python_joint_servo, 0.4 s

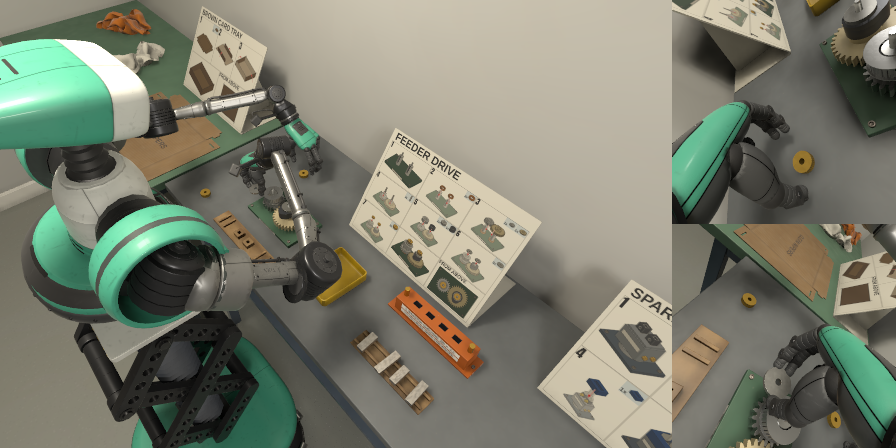R joints 56 13 -67 97 66 -70 -20, 377 143 90, 1 0 -100, 0 100 0, 31, tips 15 22 124, 24 67 125, 6 67 125, -10 42 57, -22 41 51. L joints 59 35 -54 65 93 -72 -64, 564 171 50, 1 -1 -100, -17 99 -1, 68, tips 15 -5 124, 24 -88 126, 6 -88 126, -10 -40 66, -22 -39 59. Torso joints 320. Base. Camera -30 -687 938, 43 51 -75, 76 -65 0
right.servo_j([0.982, 0.225, -1.165, 1.685, 1.158, -1.214, -0.341])
right.gripper.move(0.031)
right.move_thumb(0.015, 0.022, 0.124)
right.move_index(0.024, 0.067, 0.125)
right.move_middle(0.006, 0.067, 0.125)
right.move_ring(-0.010, 0.042, 0.057)
right.move_little(-0.022, 0.041, 0.051)
left.servo_j([1.030, 0.619, -0.943, 1.142, 1.616, -1.259, -1.124])
left.gripper.move(0.068)
left.move_thumb(0.015, -0.005, 0.124)
left.move_index(0.024, -0.088, 0.126)
left.move_middle(0.006, -0.088, 0.126)
left.move_ring(-0.010, -0.040, 0.066)
left.move_little(-0.022, -0.039, 0.059)
torso.move(0.320)
base.move(0.000, 0.000, 0.000)

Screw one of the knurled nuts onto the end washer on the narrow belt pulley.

right.servo_j([1.030, 0.277, -1.125, 1.637, 1.256, -1.230, -0.435])
right.gripper.move(0.016)
right.move_thumb(0.016, 0.036, 0.121)
right.move_index(0.023, 0.059, 0.123)
right.move_middle(0.006, 0.061, 0.123)
right.move_ring(-0.010, 0.042, 0.056)
right.move_little(-0.021, 0.041, 0.052)
left.servo_j([1.030, 0.621, -0.942, 1.145, 1.617, -1.260, -1.123])
left.move_ring(-0.010, -0.040, 0.065)
left.move_little(-0.021, -0.039, 0.059)
